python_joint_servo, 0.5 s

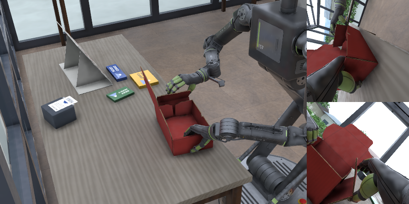R joints 14 46 -54 127 -41 -55 73, 461 -140 88, 72 3 -69, 67 20 71, 81, tips 14 -2 125, 21 94 125, 4 94 125, -13 95 122, -28 96 107. L joints 29 35 -33 92 79 -57 -84, 523 134 17, 51 -16 -84, 9 99 -14, 6, tips 10 -32 124, 20 -54 123, 3 -53 125, -12 -60 121, -28 -58 110. Torso joints 388. Base. Camera 1037 1166 975, -28 -80 -54, -93 37 -7
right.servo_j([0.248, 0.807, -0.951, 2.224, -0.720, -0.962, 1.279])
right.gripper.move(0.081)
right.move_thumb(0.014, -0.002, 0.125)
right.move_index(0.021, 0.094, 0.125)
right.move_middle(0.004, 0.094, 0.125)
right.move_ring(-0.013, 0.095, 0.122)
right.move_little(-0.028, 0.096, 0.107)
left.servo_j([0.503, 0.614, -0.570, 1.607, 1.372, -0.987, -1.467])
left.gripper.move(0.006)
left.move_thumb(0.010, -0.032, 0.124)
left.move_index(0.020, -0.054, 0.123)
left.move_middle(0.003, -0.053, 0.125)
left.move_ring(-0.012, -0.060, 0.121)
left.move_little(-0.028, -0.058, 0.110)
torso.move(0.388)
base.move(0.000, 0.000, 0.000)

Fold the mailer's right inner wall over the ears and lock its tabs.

right.servo_j([0.324, 0.775, -0.988, 2.185, -0.655, -0.905, 1.188])
right.gripper.move(0.050)
right.move_thumb(0.015, 0.013, 0.125)
right.move_index(0.021, 0.075, 0.125)
right.move_middle(0.004, 0.076, 0.125)
right.move_ring(-0.013, 0.077, 0.122)
right.move_little(-0.028, 0.076, 0.109)
left.servo_j([0.471, 0.602, -0.579, 1.588, 1.365, -0.954, -1.514])
left.gripper.move(0.000)
left.move_thumb(0.016, -0.047, 0.120)
left.move_index(0.020, -0.053, 0.123)
left.move_middle(0.004, -0.049, 0.123)
left.move_ring(-0.012, -0.060, 0.120)
left.move_little(-0.028, -0.056, 0.109)
